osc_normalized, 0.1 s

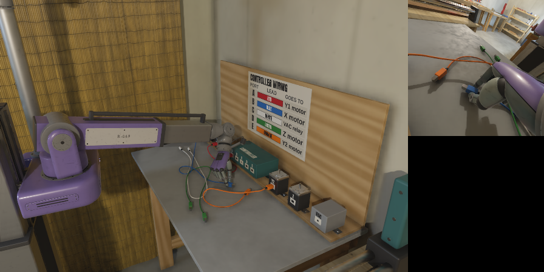R 653 17 19, 19 -25 -95, -80 -60 -1, 0, tips 16 36 122, 16 61 122, 7 32 71, -8 28 65, -17 31 57. Base. Camera 222 -1018 716, 28 88 -39, 95 -32 -4

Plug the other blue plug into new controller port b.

[0.001, 0.000, 0.050, 0.000, 0.000, 0.000, 1.00, 0.000, 0.000, 0.000, 0.000, 0.000, 0.000, 0.000, 0.000, 0.000, 0.000, 0.006, -0.007, 0.000, 0.000, 0.000, 0.000, 0.000, 0.000]
